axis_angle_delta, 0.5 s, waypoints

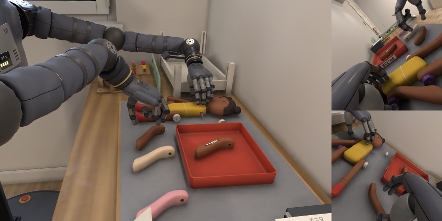R 513 -92 857, -1 9 -100, 99 14 0, 46, tips 14 16 124, 24 78 125, 6 77 125, -10 40 66, -21 40 59. L 676 114 822, 8 -36 -93, -13 92 -37, 55, tips 15 -12 124, 21 -82 125, 4 -82 125, -13 -83 121, -27 -85 109. Base. Camera 551 -733 1217, 2 89 -46, 100 -1 2

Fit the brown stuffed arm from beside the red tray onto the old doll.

right position: 0.0 -0.1 -0.9; rotation: 0.03 0.00 -1.00 33.3; thumb: 0.0 0.0 0.0; index: 0.0 0.0 0.0; middle: 0.0 0.0 0.0; ring: 0.0 0.0 0.0; little: 0.0 0.0 0.0
left position: 0.0 0.0 -0.6; rotation: 0.97 0.25 0.00 0.9; gripper: 5.4; thumb: 0.0 0.0 0.0; index: 0.0 0.1 0.0; middle: 0.0 0.2 0.0; ring: 0.0 0.1 0.0; little: 0.0 0.0 0.1
base: 0.0 0.0 0.0
